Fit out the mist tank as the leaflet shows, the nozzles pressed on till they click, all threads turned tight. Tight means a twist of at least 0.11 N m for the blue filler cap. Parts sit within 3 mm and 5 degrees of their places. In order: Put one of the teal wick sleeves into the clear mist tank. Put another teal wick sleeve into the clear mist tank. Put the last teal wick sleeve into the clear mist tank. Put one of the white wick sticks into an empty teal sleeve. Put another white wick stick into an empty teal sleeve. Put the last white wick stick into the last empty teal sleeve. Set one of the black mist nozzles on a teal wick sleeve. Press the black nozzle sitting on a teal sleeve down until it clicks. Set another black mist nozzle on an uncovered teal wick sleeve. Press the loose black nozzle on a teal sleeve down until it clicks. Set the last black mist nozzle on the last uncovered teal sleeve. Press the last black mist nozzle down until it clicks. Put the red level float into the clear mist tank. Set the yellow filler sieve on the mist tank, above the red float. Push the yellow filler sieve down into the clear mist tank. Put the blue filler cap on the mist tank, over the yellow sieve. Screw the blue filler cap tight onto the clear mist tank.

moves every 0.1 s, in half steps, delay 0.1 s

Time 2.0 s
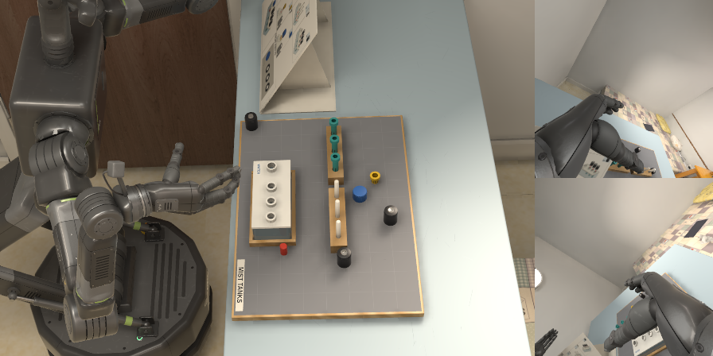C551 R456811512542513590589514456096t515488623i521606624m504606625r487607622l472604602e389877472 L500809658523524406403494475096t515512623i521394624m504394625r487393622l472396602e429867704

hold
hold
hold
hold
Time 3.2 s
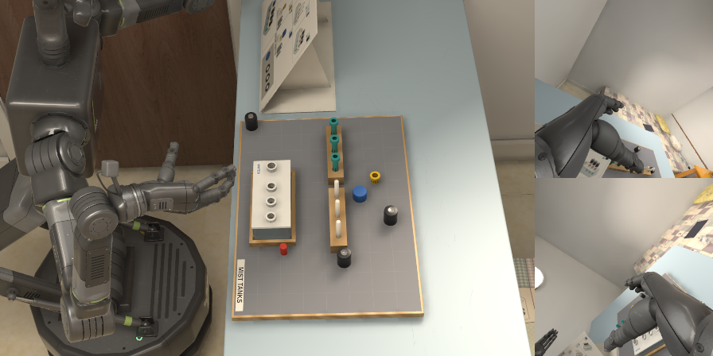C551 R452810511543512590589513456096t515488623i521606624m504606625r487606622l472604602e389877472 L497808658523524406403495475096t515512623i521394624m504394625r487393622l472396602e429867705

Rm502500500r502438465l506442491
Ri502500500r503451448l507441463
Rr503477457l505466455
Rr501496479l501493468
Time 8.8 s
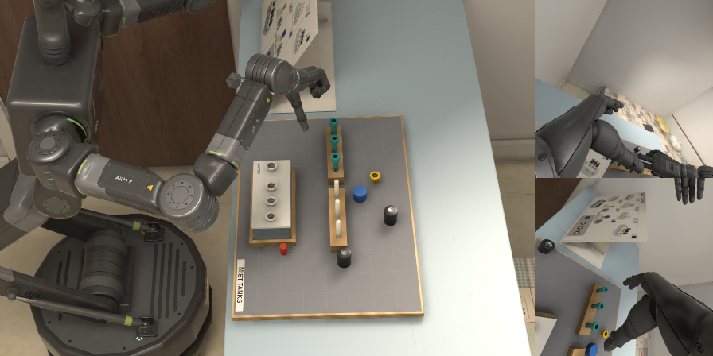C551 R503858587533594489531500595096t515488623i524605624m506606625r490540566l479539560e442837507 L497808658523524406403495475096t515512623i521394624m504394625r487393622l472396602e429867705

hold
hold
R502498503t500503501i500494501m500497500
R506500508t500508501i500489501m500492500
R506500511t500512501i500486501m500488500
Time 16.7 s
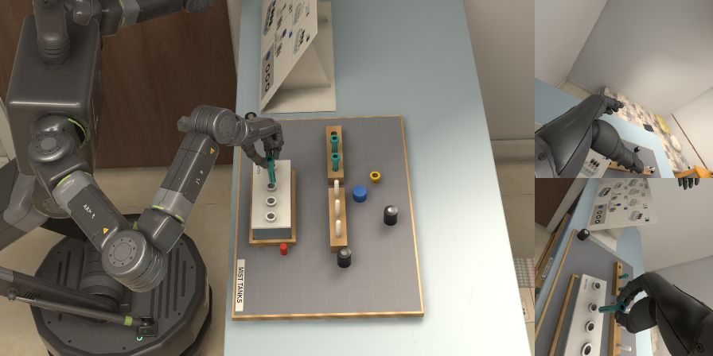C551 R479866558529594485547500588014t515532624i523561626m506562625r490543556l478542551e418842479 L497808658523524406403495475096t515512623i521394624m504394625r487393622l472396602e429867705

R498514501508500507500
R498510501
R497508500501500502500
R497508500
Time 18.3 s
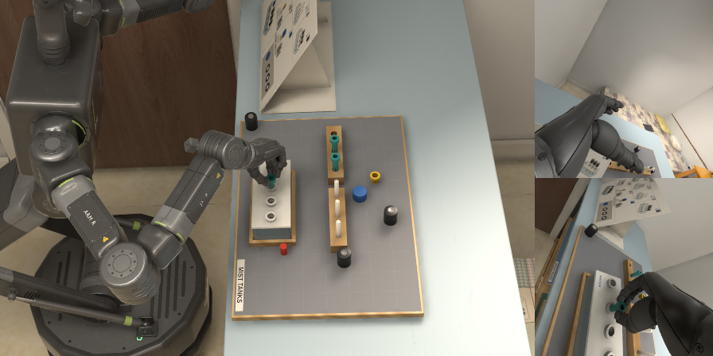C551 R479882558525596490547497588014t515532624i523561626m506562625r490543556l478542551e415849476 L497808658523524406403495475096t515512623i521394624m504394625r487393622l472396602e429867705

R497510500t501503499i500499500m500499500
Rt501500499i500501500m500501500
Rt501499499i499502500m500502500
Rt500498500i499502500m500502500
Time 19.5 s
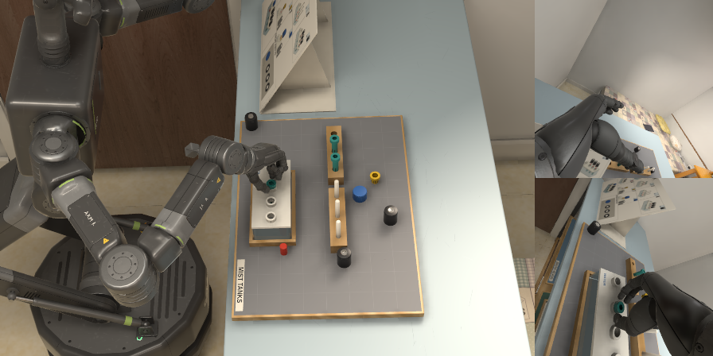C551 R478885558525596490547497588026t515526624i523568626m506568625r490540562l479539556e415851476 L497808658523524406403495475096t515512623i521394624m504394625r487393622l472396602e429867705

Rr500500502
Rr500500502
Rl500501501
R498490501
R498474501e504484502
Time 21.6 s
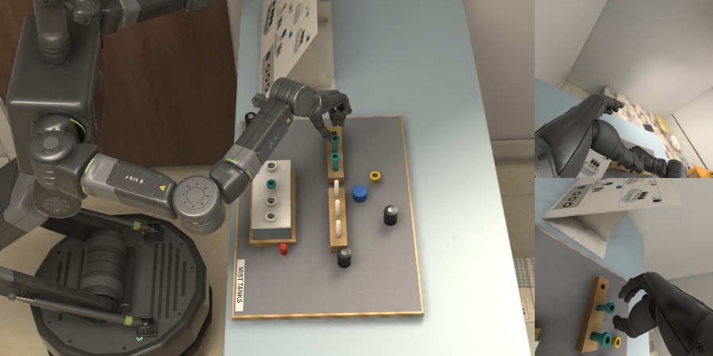C551 R515881591532594487538500593032t515523624i523571626m506570625r490541566l479539559e446847514 L497808658523524406403495475096t515512623i521394624m504394625r487393622l472396602e429867705

hold
R499502498
R499514498
R498526497
R498532497
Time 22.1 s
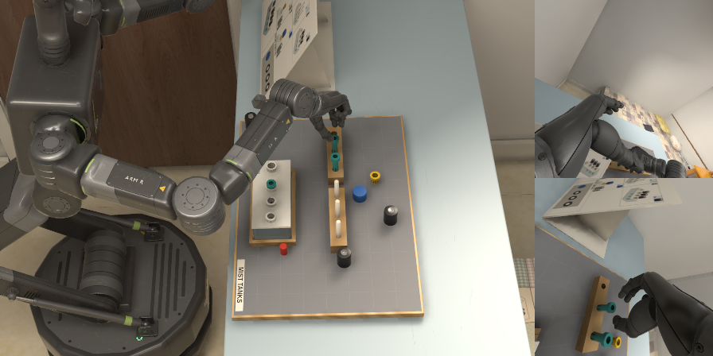C551 R515882591532594487538500593032t515523624i523571626m506570625r490541566l479539559e446848514 L497808658523524406403495475096t515512623i521394624m504394625r487393622l472396602e429867705

R499528498
R499518498
hold
hold
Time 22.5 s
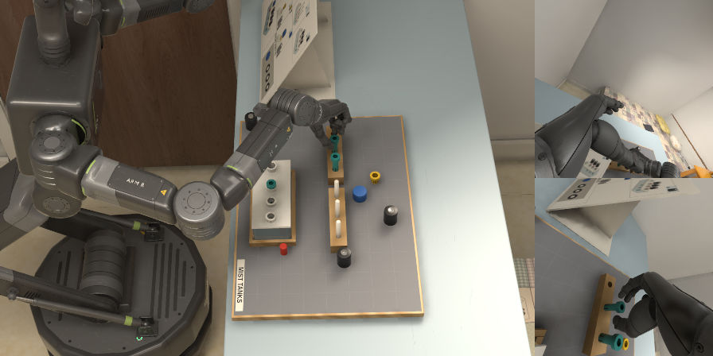C551 R515888591532594487538500593032t515523624i523571626m506570625r490541566l479539559e445851513 L497808658523524406403495475096t515512623i521394624m504394625r487393622l472396602e429867705

Rt500503500i500496500m500497500
Rt500505500i500494500m500495500
hold
Rt500504500i500494500m500495500
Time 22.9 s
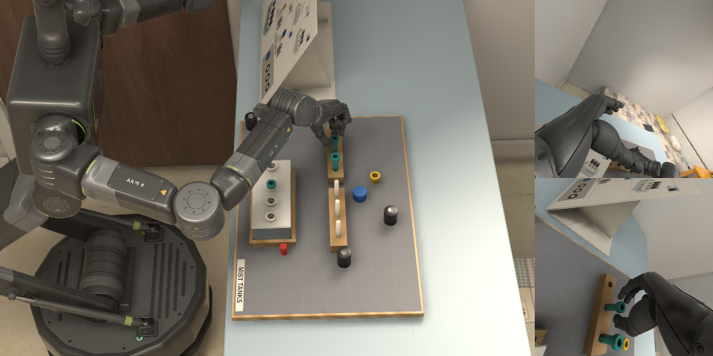C551 R515888591532594487538500593025t515526624i523567626m506567625r490541566l479539559e445851513 L497808658523524406403495475096t515512623i521394624m504394625r487393622l472396602e429867705

Rt500503500i500494500m500495500
Rt500503500i500494500m500495500
Rt500503500i500494499m500495500
Rt500499500i500499499m500495500
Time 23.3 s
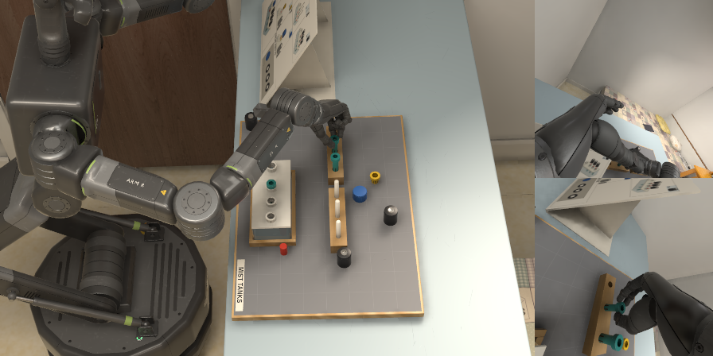C551 R515888591532594487538500593017t515529624i524561626m506561625r490541566l479539559e445851513 L497808658523524406403495475096t515512623i521394624m504394625r487393622l472396602e429867705

Rm500495500
Rt500504499i500497499m500499499
Rt501510498i499494499m500499499r500500498l500500499
Ri500495499r500500497l500500497
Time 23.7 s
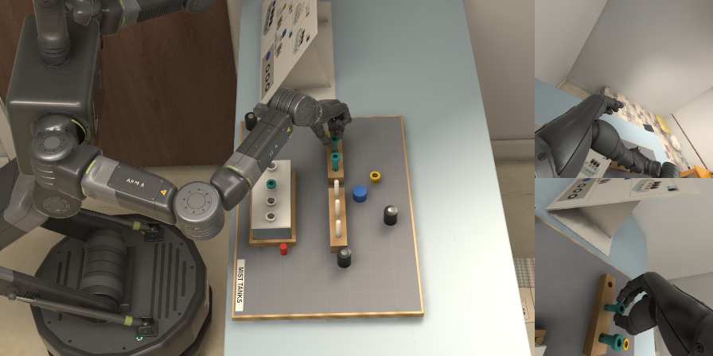C551 R515888591532594487538500593016t515528624i524560625m506559625r490541566l479539559e445851513 L497808658523524406403495475096t515512623i521394624m504394625r487393622l472396602e429867705

Ri499495499m500498499
Rt501509498m500497498r500500497
Ri499494498r500500497l501501498
Rl501501498
Rr500500497l501501498
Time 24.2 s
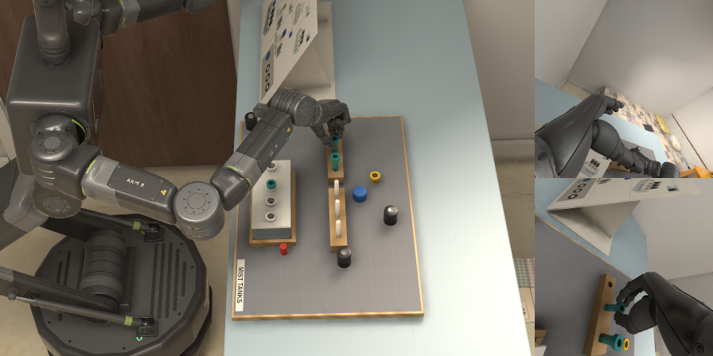C551 R515888591532594487538500593015t515530624i524560626m506559625r490540562l479539556e445851513 L497808658523524406403495475096t515512623i521394624m504394625r487393622l472396602e429867705

Rl500500498
R499490498t501510498r500500497l500500498
R499476498l500500498
R499456498t501510497i498494498r500501498l500501498
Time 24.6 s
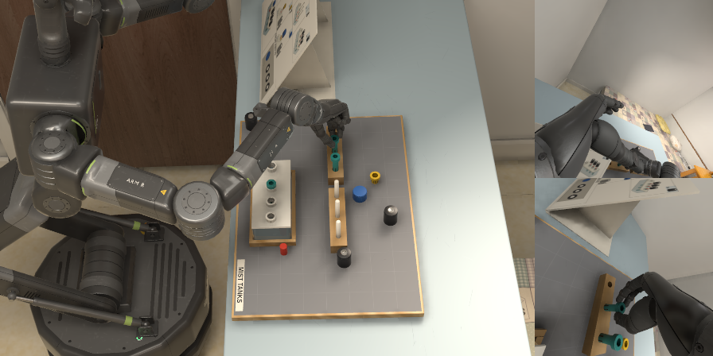C551 R515887591532594487538500593014t515530624i524559625m506559625r490540559l479540553e445851513 L497808658523524406403495475096t515512623i521394624m504394625r487393622l472396602e429867705

R496442498m500496498e505468503
R490440490500504500500i498493498r499501499e501466494
R477450474500512500500r499501499l500501499e491474479
R461458457500518500500t502511497m499496499e478480459
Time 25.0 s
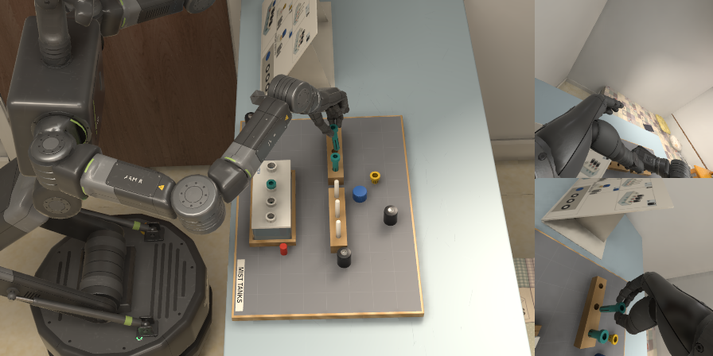C551 R514877590532594486540500592014t515530624i524560626m507559625r490541557l478541551e446846513 L497808658523524406403495475096t515512623i521394624m504394625r487393622l472396602e429867705

R447464442501520502500e468482443
R440466433501522502500r500501499
R438470427501524502500
R437472425500524500500t501511497
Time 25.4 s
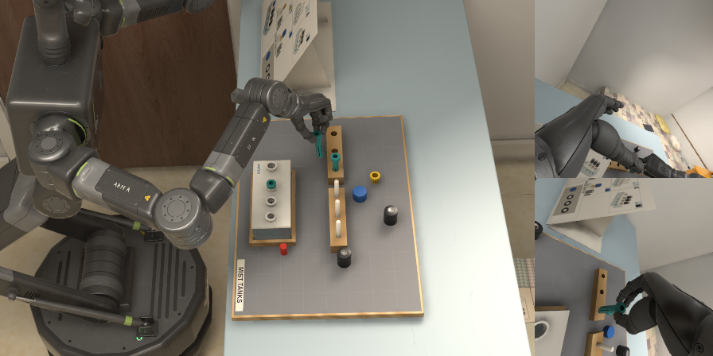C551 R503870577529594482553500585014t515530624i524560626m506559625r490542556l478542551e440842502 L497808658523524406403495475096t515512623i521394624m504394625r487393622l472396602e429867705

R435476426500522500500i499492497
R434478425501522502500
R434480425500522503500
R437486430500522503500
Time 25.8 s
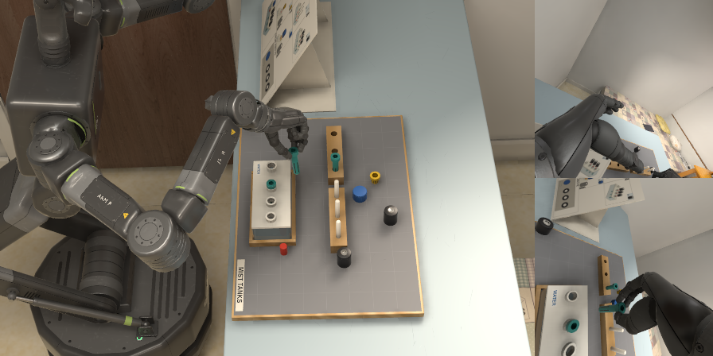C551 R490865562526594479566499575014t515530624i524559625m506559625r490543556l478542550e429840488 L497808658523524406403495475096t515512623i521394624m504394625r487393622l472396602e429867705

R442492436498520501500
R454500447500514500500e449494464
R467508465e461500472
R482510481501502502500
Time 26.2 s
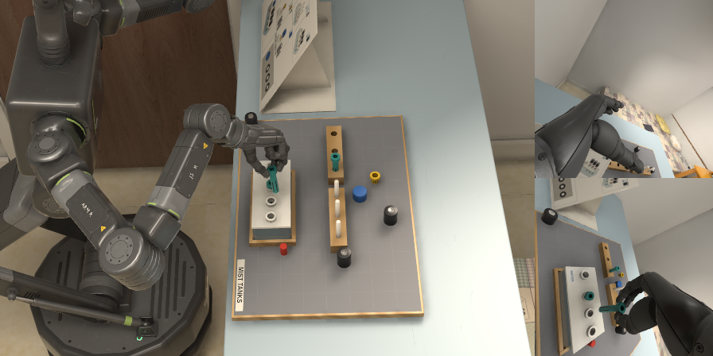C551 R480864549523594475575499566013t515530624i524559625m506559625r490543556l478542550e418840478 L497807658523524406403495475096t515512623i521394624m504394625r487393622l472396602e429867705

R492506493
R497498500498500501500
hold
hold
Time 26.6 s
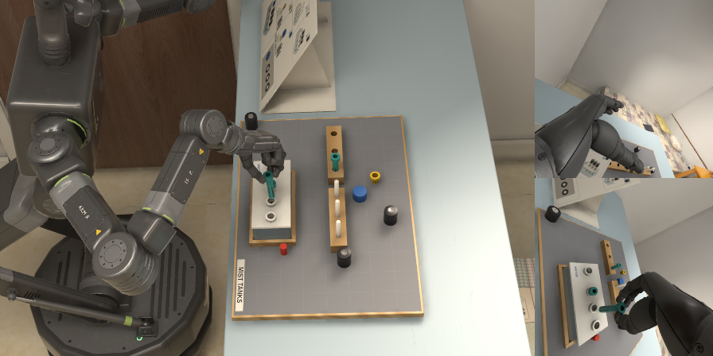C551 R478866547522594475575500566013t515530624i524559625m506559625r490543556l478542550e415840476 L497808658523524406403495475096t515512623i521394624m504394625r487393622l472396602e429867705

hold
hold
R500504500504500502500
R503510500508500507500
R502514499507500509500
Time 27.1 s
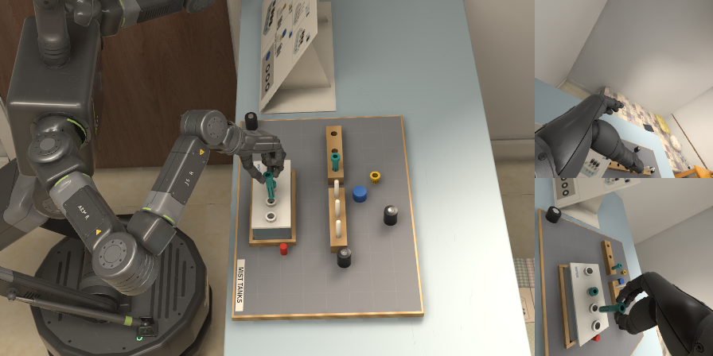C551 R478866548521595477575500566013t515530624i524559625m506559625r490543556l478542550e415840476 L497808658523524406403495475096t515512623i521394624m504394625r487393622l472396602e429867705

R500512500506500508500
R498510501
R500508500
R500508500
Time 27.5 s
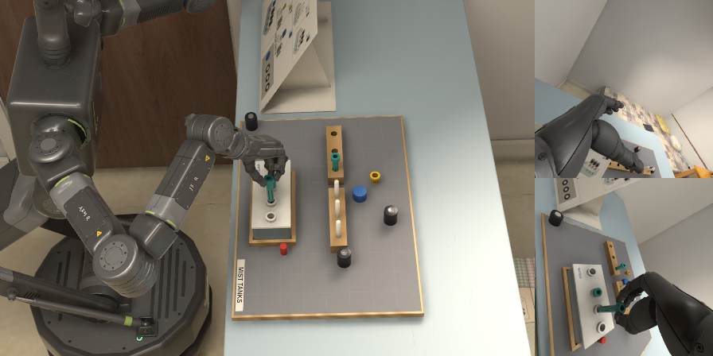C551 R479869548516597480575501566013t515530624i524559625m506559625r490543556l478542550e415842476 L497808658523524406403495475096t515512623i521394624m504394625r487393622l472396602e429867705

R497508500
R497504500
hold
R498498501
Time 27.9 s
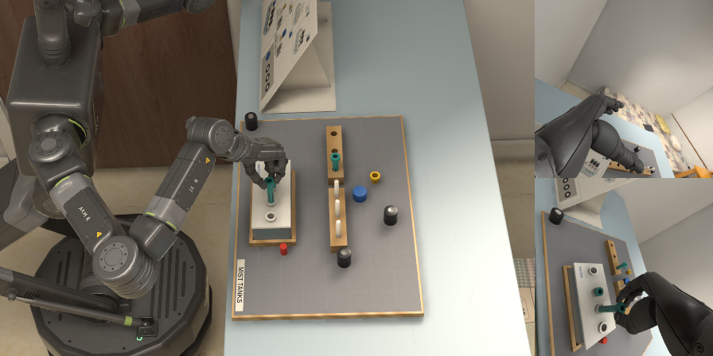C551 R479871548517597480575501566013t515530624i524559625m506559625r490543556l478542550e414842476 L497808658523524406403495475096t515512623i521394624m504394625r487393622l472396602e429867705

hold
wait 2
R497512500
R497526500
R497538500
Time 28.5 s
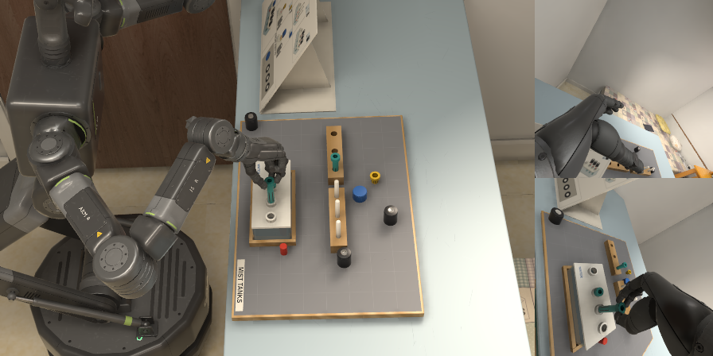C551 R479872548517597480575501566013t515530624i524559625m506559625r490543556l478542550e414843476 L497808658523524406403495475096t515512623i521394624m504394625r487393622l472396602e429867705

R498542501
R500540500
R497538500
R497528500t502511497i498492497
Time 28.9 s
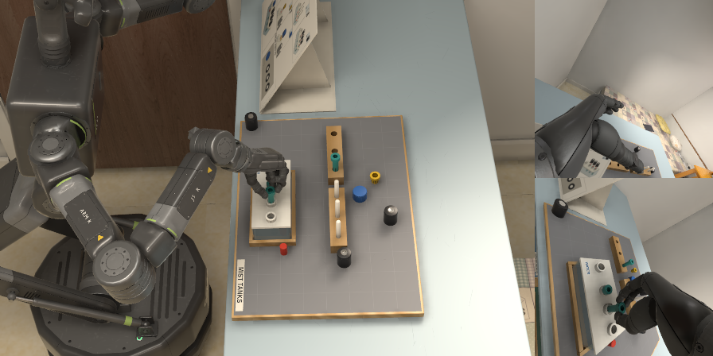C551 R479880548516597480575501566013t515530624i524559625m506559625r490543556l478542550e413846475 L497808658523524406403495475096t515512623i521394624m504394625r487393622l472396602e429867705

R497520500t502508498i498494498m500498499
Rt501503500i499498500m500499500
R497502500t500499500i500501500m500501500
Rt500499500i501501500
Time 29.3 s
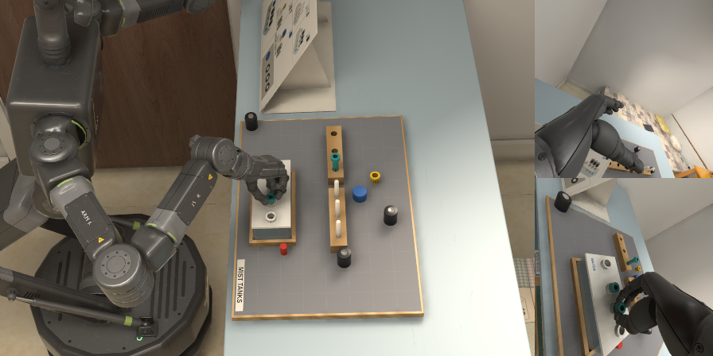C551 R479885548516597480575501566014t515530624i524559626m506559625r490543556l478542550e413848475 L497808658523524406403495475096t515512623i521394624m504394625r487393622l472396602e429867705

R500498500t500498500i500502500m500502500
Rt500498500i500502500m500503500
Rt500496500i500506500m500507500r500499501l500499501
Ri500506500r500497503l501497503
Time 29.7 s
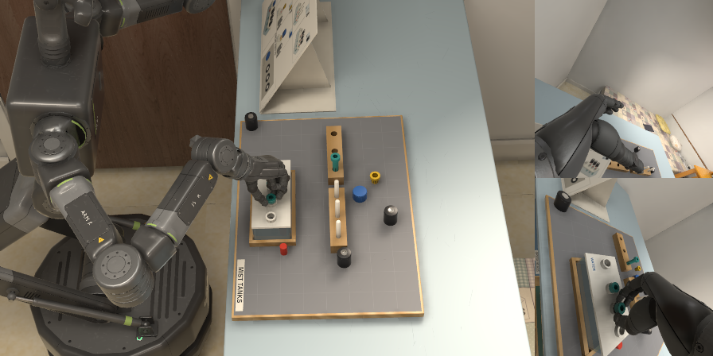C551 R479885548517597480575501566019t515528624i524562626m506561625r490543556l478542550e413848475 L497808658523524406403495475096t515512623i521394624m504394625r487393622l472396602e429867705

Rt500499500r500498506l500499504
Rl501498504
Rr500500503l500499505
R497498500r500500502
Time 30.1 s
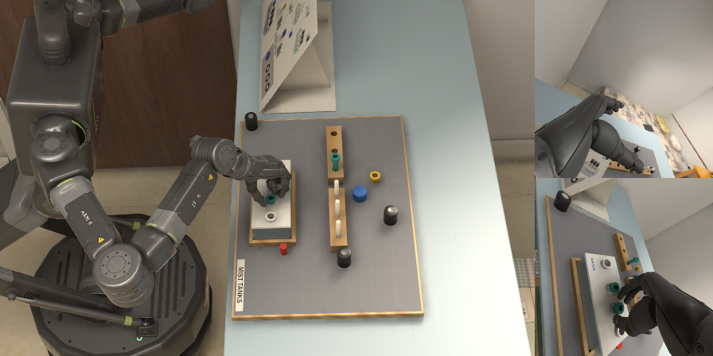C551 R479885548517597480575501566027t515525624i524567626m506567625r490540561l478540554e413848475 L497808658523524406403495475096t515512623i521394624m504394625r487393622l472396602e429867705

Rr500500502l500500503
Rr500500502l501500502
Rr500500502
Rr500500502
R498488501r500500502
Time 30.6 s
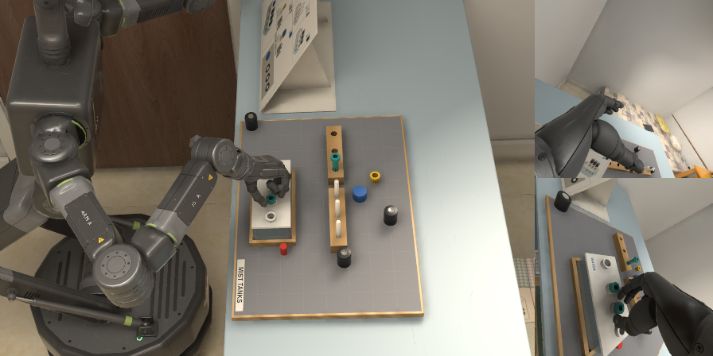C551 R479885548517597480575501566027t515525624i524567626m506567625r490540565l479539559e412848475 L497808658523524406403495475096t515512623i521394624m504394625r487393622l472396602e429867705

R498472501
R508462507500498500500t500497500i500503500m501504500
R523466520499492498500e528486516
R544472537498486497500e546488530
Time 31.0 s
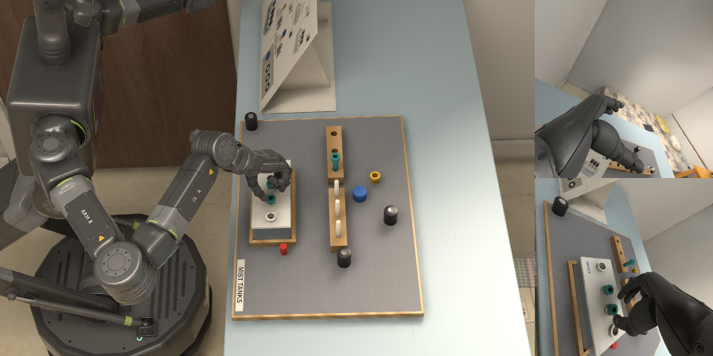C551 R480880549517597480574501567030t515524624i524569626m506569625r490540566l479539559e414847475 L496808658523524406403495475096t515512623i521394624m504394625r487393622l472396602e429867705

R561478552496484495500m500501500e560488544
R570484560496482495500
R571492561498482494500
R574496562498482494500
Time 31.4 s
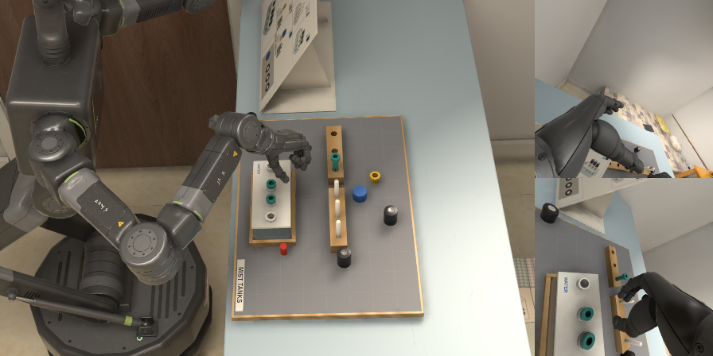C551 R493876560522596480566501575033t515523624i524570626m507571625r490540566l479539559e425844484 L497808658523524406403495475096t515512623i521394624m504394625r487393622l472396602e429867705

R575500561498484494500
R570504557496484495500
R563512552498486497500
R548516539499490496500
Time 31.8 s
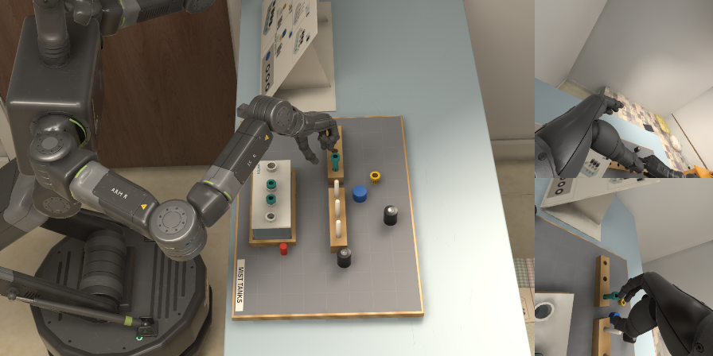C551 R509877572526595481556501583033t515523624i524570626m506571625r490540566l479539559e437845497 L497808658523524406403495475096t515512623i521394624m504394625r487393622l472396602e429867705

R530520525
R514514512500498497500
hold
R499500498
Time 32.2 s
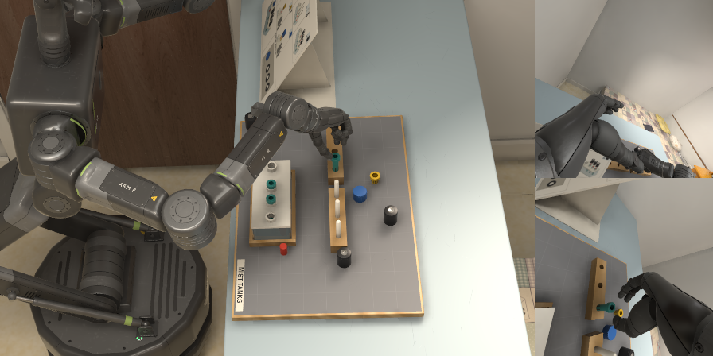C551 R515881577528594482553500585033t515523624i524570626m506571625r490540566l479539559e441847505 L497808658523524406403495475096t515512623i521394624m504394625r487393622l472396602e429867705

hold
hold
R497514500
R497528500
R499534498e499510498
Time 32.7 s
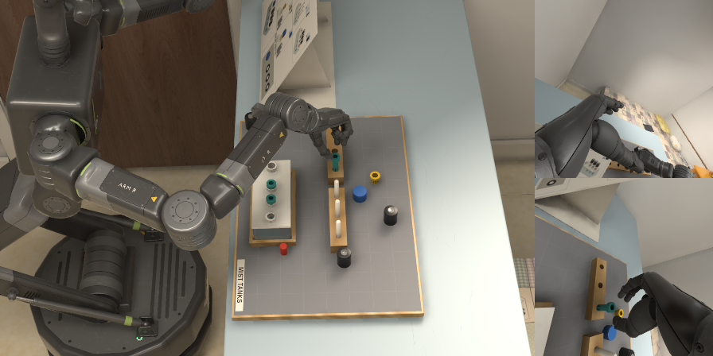C551 R515882577529594482553500585033t515523624i524570626m506571625r490540566l479539559e441848505 L497808658523524406403495475096t515512623i521394624m504394625r487393622l472396602e429867705

R499526498
R498514497
hold
hold
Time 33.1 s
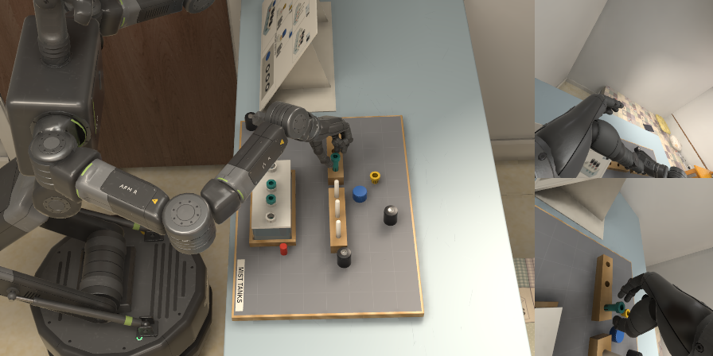C551 R515888577529594482553500585033t515523624i524570626m506571625r490540566l479539559e441850504 L497808658523524406403495475096t515512623i521394624m504394625r487393622l472396602e429867705

Rt500503500i499496500m500497500
Rt500505500i499493500m500495500
Rt500505500m500495500
Rt500505500i500493500m500495500
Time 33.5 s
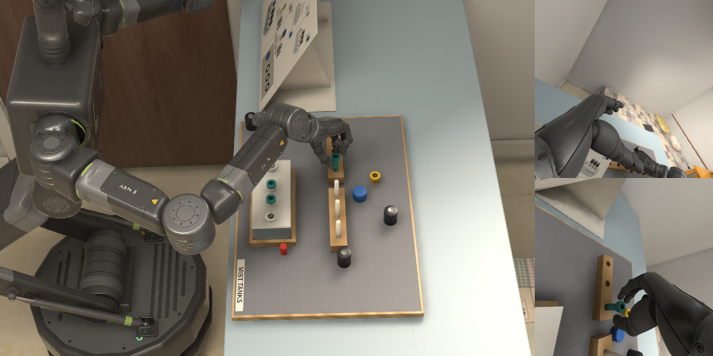C551 R515888577529594482553500585026t515526624i523566626m506568625r490540566l479539559e441850504 L497808658523524406403495475096t515512623i521394624m504394625r487393622l472396602e429867705

Rt500504500i500493500m500495500
Rt500504500i500493500m500495500
Rt500499500i500498499m500495500
Rm500495500
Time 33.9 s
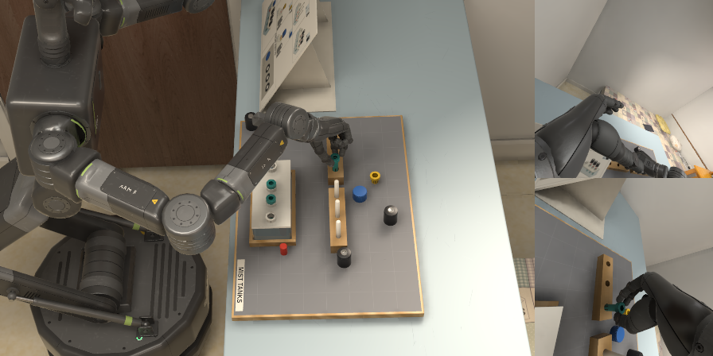C551 R515888577529594482553500585017t515529625i524560627m506562625r490540566l479539559e441850504 L497808658523524406403495475096t515512623i521394624m504394625r487393622l472396602e429867705

Rm500495500
Rm500494500
R497498500t500505499i500498499m500499499
Rt501510498i499496499m500498498r500500498l500501499
